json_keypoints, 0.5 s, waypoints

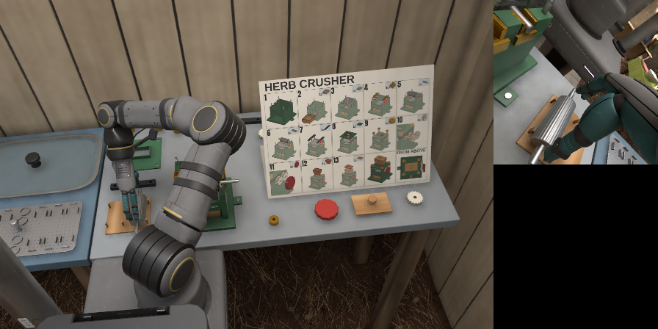R 335 109 62, 0 1 -100, -100 -2 0, 81, tips 13 -11 103, 18 89 104, 3 90 105. Base. Camera -371 -164 956, 66 0 -75, -6 -100 -5
{"arm": {"points": [335.8, 108.6, 181.7, 385.7, 110.2, 61.6, 285.1, 108.2, 61.9], "thumb": [12.9, -10.7, 103.0], "index": [17.6, 89.5, 104.1], "middle": [3.1, 89.8, 105.0]}, "base": [0.0, 0.0, 0.000]}

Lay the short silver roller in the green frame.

{"arm": {"points": [335.1, 109.0, 159.9, 385.3, 110.7, 39.8, 284.7, 108.6, 39.9], "thumb": [12.9, -10.9, 103.0], "index": [17.5, 88.8, 103.7], "middle": [3.0, 89.9, 105.0]}, "base": [0.1, 0.2, 0.000]}
